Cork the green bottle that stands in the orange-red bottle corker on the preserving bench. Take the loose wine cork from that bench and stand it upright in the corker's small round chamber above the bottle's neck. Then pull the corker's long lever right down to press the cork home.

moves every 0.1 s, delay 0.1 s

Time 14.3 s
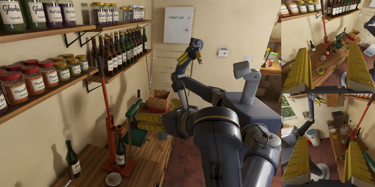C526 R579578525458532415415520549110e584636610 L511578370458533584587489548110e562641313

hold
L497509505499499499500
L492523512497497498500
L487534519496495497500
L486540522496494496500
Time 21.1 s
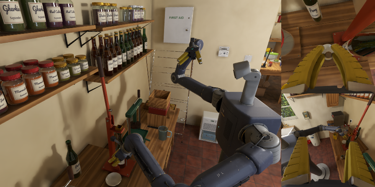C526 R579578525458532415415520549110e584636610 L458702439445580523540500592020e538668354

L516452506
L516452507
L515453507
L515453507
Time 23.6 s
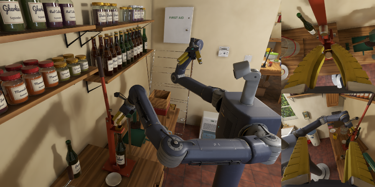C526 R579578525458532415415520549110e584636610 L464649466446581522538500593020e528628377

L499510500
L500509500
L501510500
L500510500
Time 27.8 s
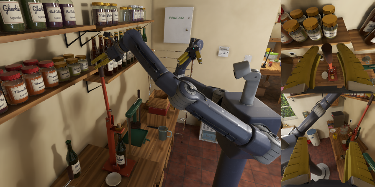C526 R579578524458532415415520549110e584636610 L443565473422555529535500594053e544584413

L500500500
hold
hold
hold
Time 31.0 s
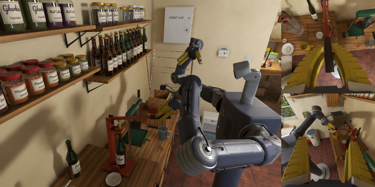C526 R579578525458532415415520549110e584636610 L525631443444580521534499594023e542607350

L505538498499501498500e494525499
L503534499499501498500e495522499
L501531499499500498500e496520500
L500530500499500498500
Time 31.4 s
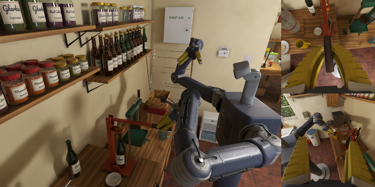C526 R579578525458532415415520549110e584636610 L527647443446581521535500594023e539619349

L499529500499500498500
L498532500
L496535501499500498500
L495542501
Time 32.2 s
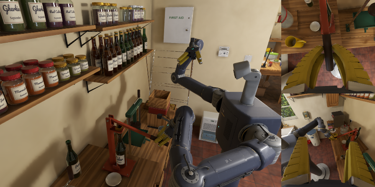C526 R579578525458532415415520549110e584636610 L524671444448583519535500594023e536636349

L496505501
hold
hold
hold
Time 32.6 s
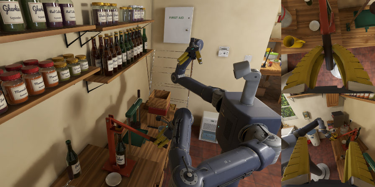C526 R579578525458532415415520549110e584636610 L523675444448584519535500594023e536639349

L498498501500500499530
L498497501500500499535
L498496501
L498494501500500500540
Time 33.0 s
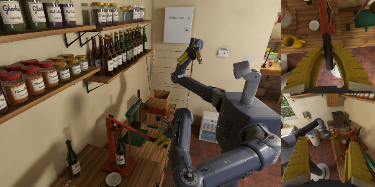C526 R579578524458532415415520549110e584636610 L523675444449584519535500594023e536639349

L497487500500500500540
L499482499500500500540
L499476498500500500529
L498472496500500500528
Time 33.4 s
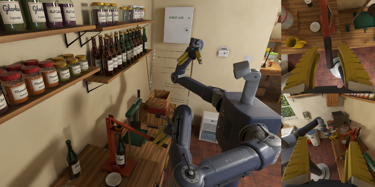C526 R579578525458532415415520549110e584636610 L523670444449584519535500594059e536636349

L497467492
L496464488500500500521
L494464485
L493467482
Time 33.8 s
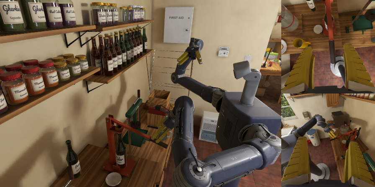C526 R579578525458532415415520549110e584636610 L521654440449584519535500594089e539626346

L493472482
L494477484
L497487491
L499496497
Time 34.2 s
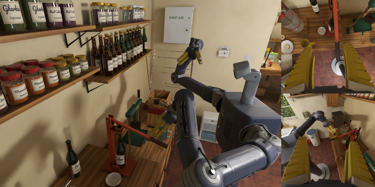C526 R579578525458532415415520549110e584636610 L519643432449584519535500594089e544620339

hold
hold
hold
hold
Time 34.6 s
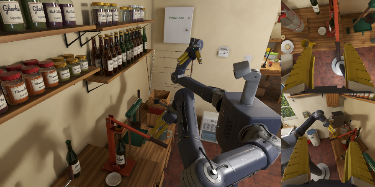C526 R579578525458532415415520549110e584636610 L518642432449584519535500594089e544619339

hold
hold
hold
hold
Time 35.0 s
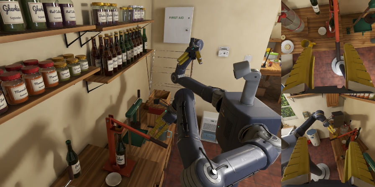C526 R579578525458532415415520549110e584636610 L518642432449584519535500594089e544619339

hold
hold
hold
hold
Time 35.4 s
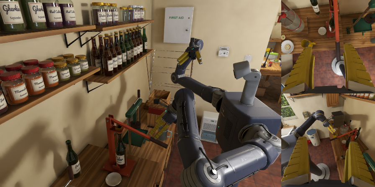C526 R579578525458532415415520549110e584636610 L518642432449584519535500594089e544619339

done
